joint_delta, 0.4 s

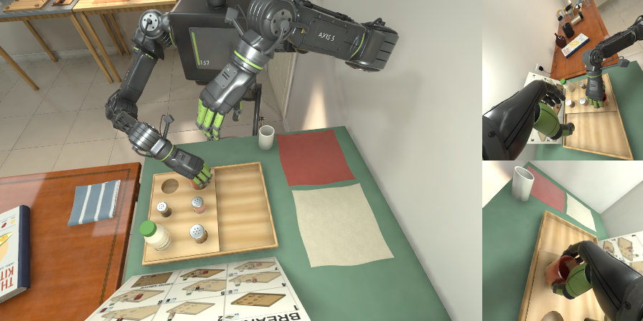R joints 50 25 -49 96 74 -80 -32, 455 -27 828, -1 0 -100, 9 100 0, 50, tips 16 17 124, 21 81 125, 4 82 125, -12 75 121, -28 77 109. L joints 108 42 -77 100 101 -76 12, 471 95 1111, 0 0 -100, -64 77 0, 52, tips 15 -13 124, 21 -80 126, 4 -80 125, -12 -81 122, -27 -82 109. Torso joints 353. Base. Camera 818 195 1465, -57 -10 -82, -13 99 -3

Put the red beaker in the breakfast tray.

R521494504490529475475520t499484500i501512500m500512500r500515500l500514499 Lt499501500i500500500m500500500r500500500l499501500 B500500500
